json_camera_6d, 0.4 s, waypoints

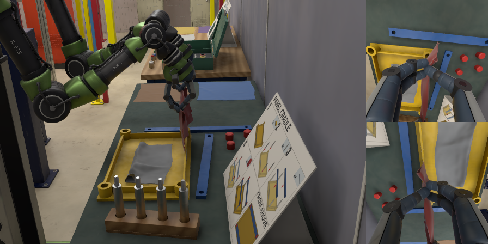R -9 -47 1298, 4 91 40, -100 3 4, 0, tips 0 -3 142, 12 7 144, -12 6 144. L -5 -124 1465, 4 91 41, 100 -3 -4, 0, tips 0 4 141, 12 -6 144, -12 -7 145. Base. Camera 668, -4 -91 -40
{"right": {"position": [-0.009, -0.047, 1.298], "rotation": [-0.023, 0.405, -0.914, -0.999, 0.029, 0.038], "gripper": 0.000, "thumb": [0.000, -0.003, 0.142], "index": [0.012, 0.007, 0.144], "middle": [-0.012, 0.006, 0.144]}, "left": {"position": [-0.005, -0.124, 1.465], "rotation": [0.026, -0.407, 0.913, 0.999, -0.026, -0.040], "gripper": 0.000, "thumb": [0.000, 0.004, 0.141], "index": [0.012, -0.006, 0.144], "middle": [-0.012, -0.007, 0.145]}, "base": [0.000, 0.000, 0.000]}

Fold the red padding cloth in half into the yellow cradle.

{"right": {"position": [-0.009, -0.048, 1.299], "rotation": [-0.023, 0.402, -0.915, -0.999, 0.030, 0.038], "gripper": 0.000, "thumb": [0.000, 0.013, 0.132], "index": [0.012, -0.006, 0.138], "middle": [-0.012, -0.007, 0.138]}, "left": {"position": [-0.006, -0.124, 1.466], "rotation": [0.028, -0.401, 0.916, 0.999, -0.015, -0.037], "gripper": 0.000, "thumb": [0.000, -0.011, 0.133], "index": [0.012, 0.007, 0.138], "middle": [-0.012, 0.007, 0.138]}, "base": [-0.013, -0.081, 0.005]}
